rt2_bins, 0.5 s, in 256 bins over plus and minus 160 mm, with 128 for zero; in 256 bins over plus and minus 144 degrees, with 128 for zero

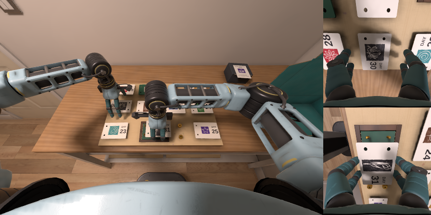R 332 15 62, 0 0 -100, 100 1 0, 73, tips 19 -44 131, 19 45 131, -19 44 131, -19 -44 131. L 463 215 65, 0 -1 -100, -100 0 0, 112, tips 19 65 131, 19 -65 131, -19 -65 131, -19 65 131. Base. Head 0 56. Camera 125 1 535, 56 0 -83, 0 -100 0

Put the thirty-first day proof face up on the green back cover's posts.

0 129 142 124 128 128 128 122 128 128 128 128 128 128 128 128 128 128 128 128 128 128 128 128 128 128 0 128 128 128 128 128 128 128 128 128 128 128 128 128 128 128 128 128
